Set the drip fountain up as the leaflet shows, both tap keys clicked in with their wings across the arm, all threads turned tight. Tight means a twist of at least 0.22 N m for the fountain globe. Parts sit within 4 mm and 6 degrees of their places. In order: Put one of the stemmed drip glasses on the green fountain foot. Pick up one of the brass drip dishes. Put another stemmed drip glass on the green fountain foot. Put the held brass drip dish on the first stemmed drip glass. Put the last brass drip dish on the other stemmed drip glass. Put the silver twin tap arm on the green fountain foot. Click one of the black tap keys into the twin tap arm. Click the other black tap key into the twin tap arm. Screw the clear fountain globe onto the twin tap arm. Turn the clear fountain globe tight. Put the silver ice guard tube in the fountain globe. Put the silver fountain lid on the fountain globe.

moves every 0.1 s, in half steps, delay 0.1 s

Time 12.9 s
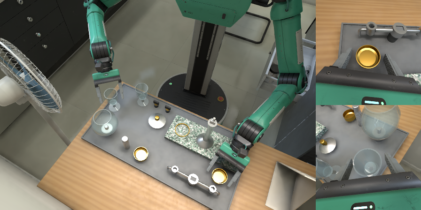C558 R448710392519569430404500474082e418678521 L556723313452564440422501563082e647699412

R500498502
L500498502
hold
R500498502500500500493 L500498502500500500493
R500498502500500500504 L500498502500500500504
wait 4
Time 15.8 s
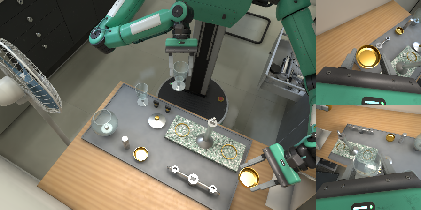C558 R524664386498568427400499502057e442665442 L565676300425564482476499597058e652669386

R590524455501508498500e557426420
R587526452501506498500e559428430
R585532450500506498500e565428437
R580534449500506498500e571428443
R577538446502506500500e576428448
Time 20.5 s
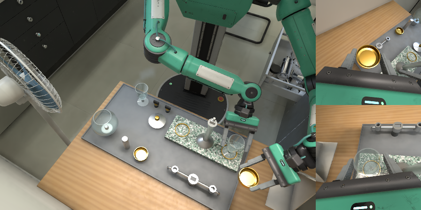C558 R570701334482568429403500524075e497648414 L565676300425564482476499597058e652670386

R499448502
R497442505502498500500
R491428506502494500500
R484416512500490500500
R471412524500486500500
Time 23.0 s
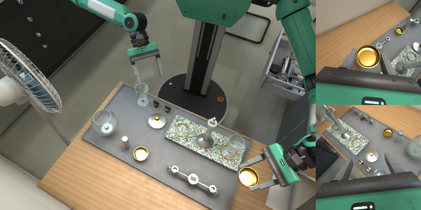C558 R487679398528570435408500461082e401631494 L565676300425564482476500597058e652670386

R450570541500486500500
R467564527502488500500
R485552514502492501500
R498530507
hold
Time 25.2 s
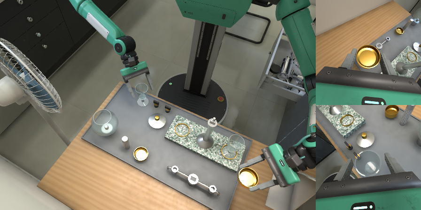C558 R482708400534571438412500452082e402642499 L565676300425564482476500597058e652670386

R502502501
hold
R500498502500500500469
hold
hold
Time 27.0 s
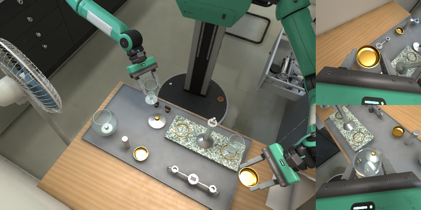C558 R496689387539571441416500445057e405635480 L565676300425564482476500597058e652670386

R572492441498492500500e540504404
R574500441498492500500e547510406
R572510439498494499500e551516413
R570518440500494498500
R566526442500492500500
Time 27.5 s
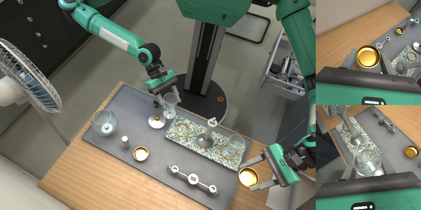C558 R517691369543570443420500439057e418638455 L565676300425564482476500597058e652670386

R562532450498494500500
R543538465498496500500
R522536482500496500500
R507520494
hold
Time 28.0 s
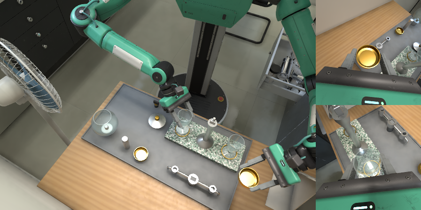C558 R527700359545570445423499436057e428644444 L565676300425564482476499597058e652670386

R499498504
Re500494498
hold
hold
hold
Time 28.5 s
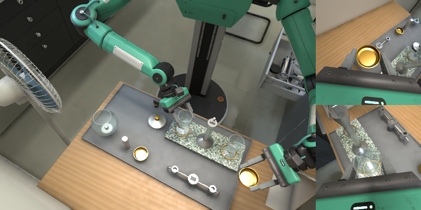C558 R527700360545570445423499436057e428644444 L565676300425564482476499597058e652670386

hold
R497496505
R495496505
hold
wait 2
R500506502500500498500
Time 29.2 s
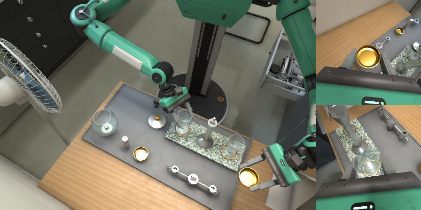C558 R526700360545570445423499436057e428644445 L565676300425564482476500597058e652670386

R500514500
R500516502
R499512502
R499506502
hold
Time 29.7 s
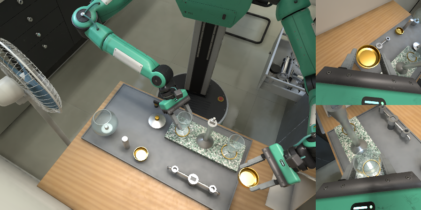C558 R527703360546570445423500436057e428646445 L565676300425564482476500597058e652670386

hold
R499502502500500500517
hold
hold
hold
hold
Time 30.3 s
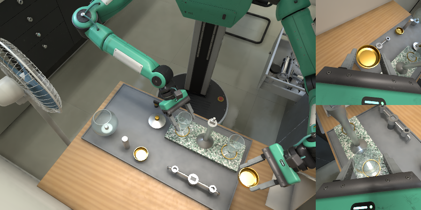C558 R527704359546570445423500436074e428646445 L565676300425564482476499597058e652670386

hold
R499476504
R499454504e495470495
R499444502e494462493
R499444502500504500500e495468495
R491448498502516500500
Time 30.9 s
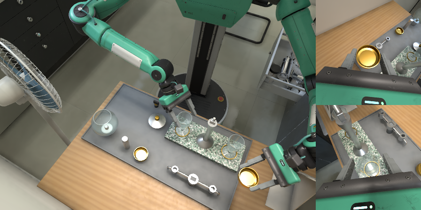C558 R526693359545570444422500437074e427640444 L565676300425564482476499597058e652670386

R482454492502528500500
R467468483502534500500
R455484478504538499494
R449500476504538501500
R446512474504538501500e505510497
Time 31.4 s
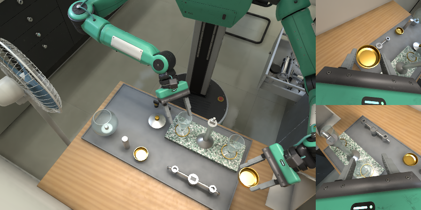C558 R517686354526572436406502465068e427640444 L565676300425564482476500597058e652670386

R449522476504538499500e507514496
R451526477502538500500e513518493
R452528479502538501500
R452528481504538501500
R454530480504538501500
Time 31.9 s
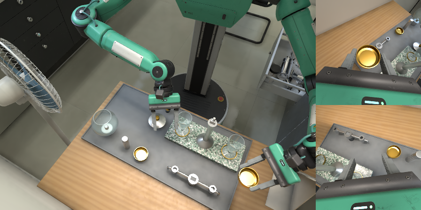C558 R503694347501575434400503501068e430645443 L565676300425564482476500597058e652670386

R454532480502536501500
R457534484502536500500
R457534484504538499500
R459534485504538501500
R460538487504538501500
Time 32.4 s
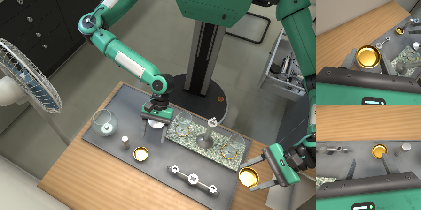C558 R491704342478577440407502536068e436651439 L565676300425564482476500597058e652670386

R462540489502538500500
R467540490502536500500e533518482
R476534494502528501500
R485526498502520501500
R492514502502512500500
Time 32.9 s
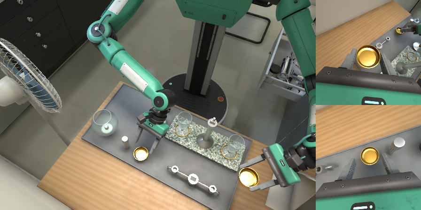C558 R483715339462579451421500562068e443656435 L565676300425564482476499597058e652670386

hold
hold
R492512494
R486524483
R486532483
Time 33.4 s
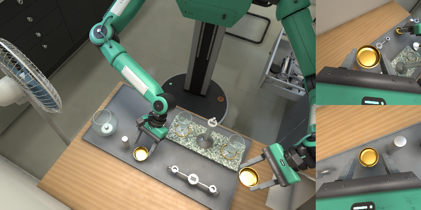C558 R481718337461579453423500563068e445658435 L565676300425564482476500597058e652670386

R491534490498498500500
R495528497
R499518502
hold
R499500502
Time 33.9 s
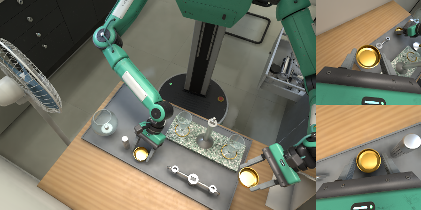C558 R480725335461579452422500563068e447661435 L565676300425564482476500597058e652670386

R499498502500500500484
R499498502
hold
hold
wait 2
R501478504500492500500 L500500525500494498500
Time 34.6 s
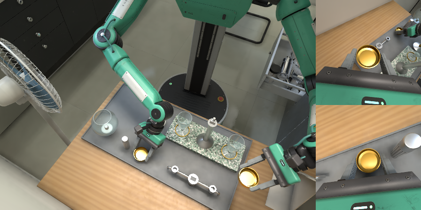C558 R480725335461579452422500563058e447661435 L565676300425564482476499597058e652670386

R505460505500484500500 L502504549500488498500
R515448511500476500500 L505506571498482500500
R527444516500468500500 L506510585498480500500
R531442517500466500500 L508514591500478500500
R531448519500466498500 L507518589500478500500e548520552
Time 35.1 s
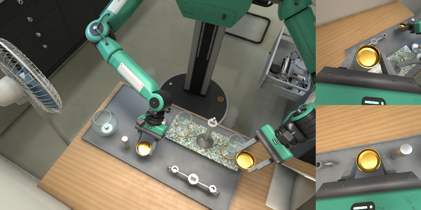C558 R486712337474579444409500542058e439654438 L567679319430564469460501591058e668674398

R534450520500464498500e472468511 L507524585500478500500
R539452523500464500500e475466508 L505528579500480500500
R539452525500464500500 L504530559500484500500
R542454527500464500500 L503530536500488500500
R541454525500464500500 L500518516
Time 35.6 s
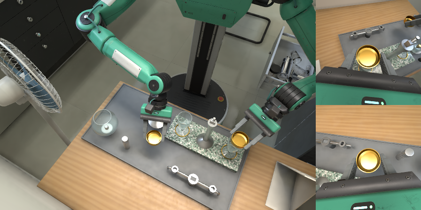C558 R497698343494578438400500509058e432646441 L568687337436564457444501583058e677679411

R544458526500464500500
R544458528500466498500
R545460532500464498500
R547462534500464500500
R547466534500466500500e494474499
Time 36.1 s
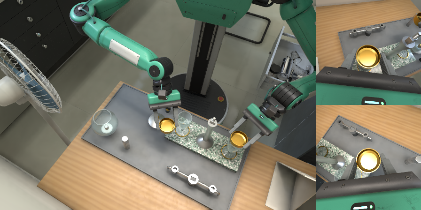C558 R510688351516578440403500474058e428640443 L568688337437564457444501583058e677679411

R550472535500464500500
R550480537500464500500
R550498535500466500500
R545514532500466500500
R528526522502472500500
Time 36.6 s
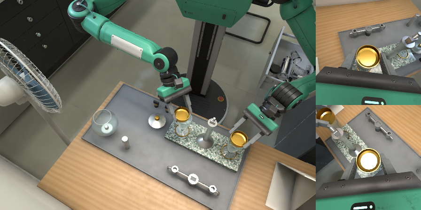C558 R523685360534578448417499444058e428637442 L568688337437564457444501583058e677679411

R511528512502480500500
R501518506500490498500
hold
hold
hold
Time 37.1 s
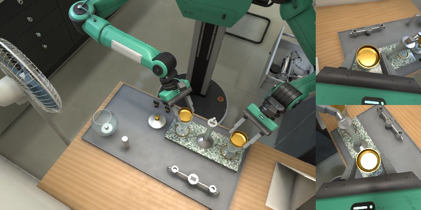C558 R525690361540578452423500436058e428639443 L568688337437564457444501583058e677679411

R499506504 L501508506
R499514506 L502516508
R499518506 L501518506
R499516504 L501514504500500498500
R499510502 L499508502
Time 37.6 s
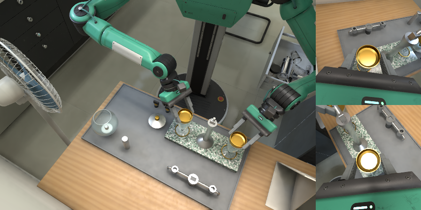C558 R525693362539578452423500437058e428641443 L569692338437564457444501583058e677680413

Re501496498
R499500502500500502500
hold
hold
R499502502500500500518 L499500502500500500518
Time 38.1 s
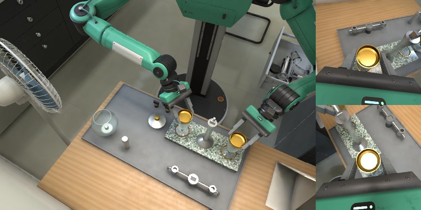C558 R525693362539579452423500437058e428640443 L569692338437564457444501583058e677680413

hold
hold
hold
R499496504
hold
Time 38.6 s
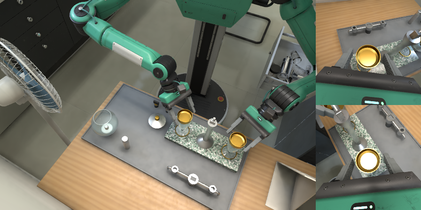C558 R525694362539579452423500436076e428641443 L569692338437564457444501583076e677680413

hold
hold
R499478502 L499478502
R496462507498498500500 L496460499500504500500
R478468528498492499500 L478464487500514498500
R459486551497486497460 L460482473501526496484
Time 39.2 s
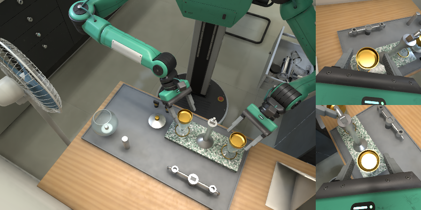C558 R524689363540578452424499435076e425638445 L568687337436564458446501584076e675678409

R444506563497484495460 L447498462501532496500
R441524568497482495464e445502577 L444510458501534496500
R441534570497480495500 L444518458501536496500
R443536570497480495500 L447520460501536496500
R445542569497480497500 L449524461501534496500
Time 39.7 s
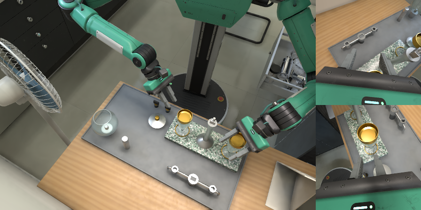C558 R509694380551575457435500424028e411639468 L553690325429568481476501597060e657678394

R446546567497480497500 L449528461501534496500
R447550562497482495500 L451532461501534496500
R452550557497482495500 L454534462499534496500
R467546543499484496500e491510539 L456536463499534496500
R483538525500490498500 L461538468499532496500
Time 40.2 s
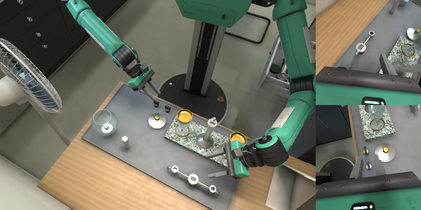C558 R494707397561571464450500414028e405642487 L539699314429571506509501600060e633673382

R495522512 L474538480499526496500
R499506504498498500500 L487532489499518496500
L495516497500510498500
hold
L502498501
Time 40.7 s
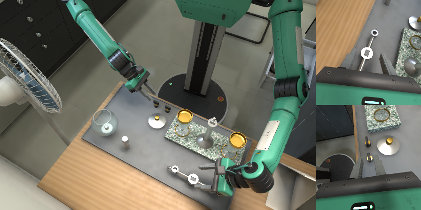C558 R493712399562570466453499412028e404643488 L534707309434572520528500596060e620669378

hold
hold
hold
R504498501 L504498501
hold
hold
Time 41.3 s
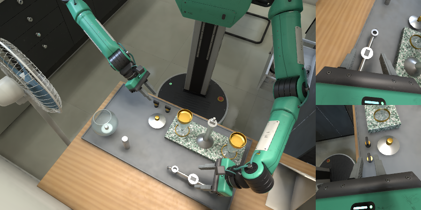C558 R493712399562571466453499412028e405643488 L534707309434572519528500596060e620669378

R502498500
hold
hold
L491512504
L479528507
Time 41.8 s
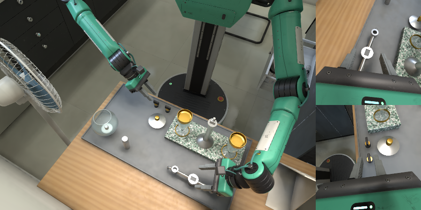C558 R493712399562571466453499412028e405644488 L533708309434572519528500596060e620669378

L477540508
L485542508
L495534505
L499520504500500502500
L500508502
